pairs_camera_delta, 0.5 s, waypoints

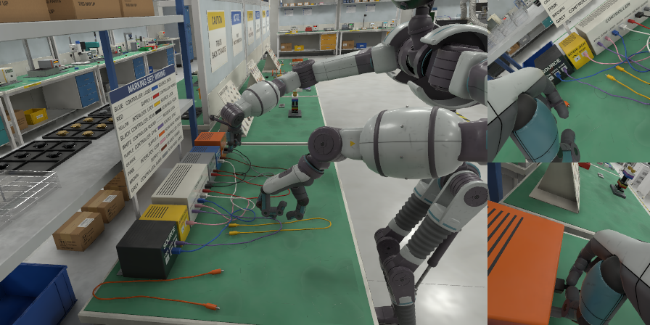R -58 -59 1716, -13 90 42, 35 -35 87, 0, tips 22 46 132, 28 67 133, 9 54 86. L 101 151 908, 5 92 39, 98 3 -20, 10, tips 24 -37 133, 26 -80 136, 9 -54 93. Base. Camera 675, -5 -91 -40

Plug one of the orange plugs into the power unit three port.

R: position x=+23 y=-30 z=-16 rotation rx=-0.3 ry=+0.8 rz=-2.4 grip=+10 thumb thumb_x=+2 thumb_y=-9 thumb_z=+1 index index_x=-2 index_y=+13 index_z=+2 middle middle_x=+0 middle_y=+0 middle_z=+6 | L: position x=-110 y=+48 z=+13 rotation rx=+2.1 ry=+32.9 rz=+14.4 thumb thumb_x=+0 thumb_y=+0 thumb_z=+0 index index_x=+0 index_y=+1 index_z=+0 middle middle_x=+0 middle_y=+0 middle_z=+0 | base forward=+0 left=+0 turn_left=+0.0
